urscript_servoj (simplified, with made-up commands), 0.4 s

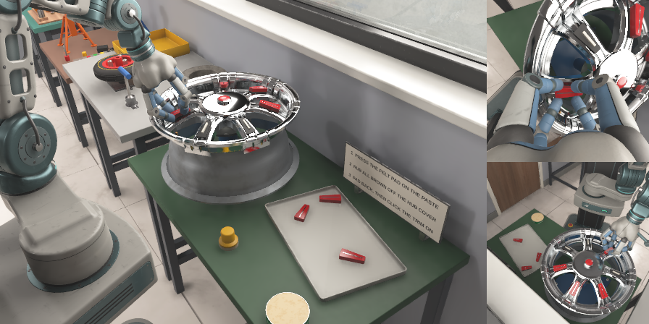R joints -77 64 9 116 19 42 84, 490 166 217, 26 -19 -95, 5 -98 21, 28, tips 0 -25 156, 21 0 155, 0 22 155, -28 0 157. Torso joints 445. Base. Camera -169 -602 747, 62 53 -58, 61 -79 -7
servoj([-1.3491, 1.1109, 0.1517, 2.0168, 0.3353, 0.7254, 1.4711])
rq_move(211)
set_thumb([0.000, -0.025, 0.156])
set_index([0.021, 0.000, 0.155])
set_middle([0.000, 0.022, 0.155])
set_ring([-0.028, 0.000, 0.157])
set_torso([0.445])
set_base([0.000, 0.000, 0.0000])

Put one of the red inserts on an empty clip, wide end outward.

servoj([-1.3480, 1.1102, 0.1552, 2.0154, 0.3372, 0.7260, 1.4746])
rq_move(207)
set_thumb([0.000, -0.027, 0.156])
set_index([0.023, 0.000, 0.154])
set_middle([0.000, 0.024, 0.155])
set_ring([-0.031, 0.000, 0.157])
set_base([0.000, 0.000, -0.0002])
